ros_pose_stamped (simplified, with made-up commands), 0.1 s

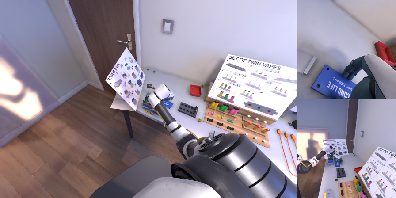R 453 -440 21, 0 -1 -100, 39 -92 1, 41, tips 15 18 124, 23 73 125, 7 76 125, -10 42 58, -22 41 53. Base. Head -32 47. Camera 75 -46 646, 55 -36 -75, -53 -85 2
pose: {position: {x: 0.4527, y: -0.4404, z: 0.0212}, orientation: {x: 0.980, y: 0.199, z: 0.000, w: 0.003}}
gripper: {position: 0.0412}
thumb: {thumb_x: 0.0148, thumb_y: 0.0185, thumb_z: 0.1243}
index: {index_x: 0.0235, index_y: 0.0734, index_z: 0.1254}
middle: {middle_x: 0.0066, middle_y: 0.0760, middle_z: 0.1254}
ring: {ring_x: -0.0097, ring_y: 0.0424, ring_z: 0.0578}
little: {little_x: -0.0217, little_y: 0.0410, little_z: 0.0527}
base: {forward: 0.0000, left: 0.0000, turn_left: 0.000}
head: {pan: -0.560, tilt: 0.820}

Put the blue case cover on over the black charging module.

pose: {position: {x: 0.4531, y: -0.4401, z: 0.0502}, orientation: {x: 0.980, y: 0.200, z: -0.001, w: 0.001}}
gripper: {position: 0.0266}
thumb: {thumb_x: 0.0161, thumb_y: 0.0372, thumb_z: 0.1202}
index: {index_x: 0.0226, index_y: 0.0654, index_z: 0.1233}
middle: {middle_x: 0.0056, middle_y: 0.0659, middle_z: 0.1222}
ring: {ring_x: -0.0107, ring_y: 0.0428, ring_z: 0.0562}
little: {little_x: -0.0215, little_y: 0.0411, little_z: 0.0527}
head: {pan: -0.559, tilt: 0.821}
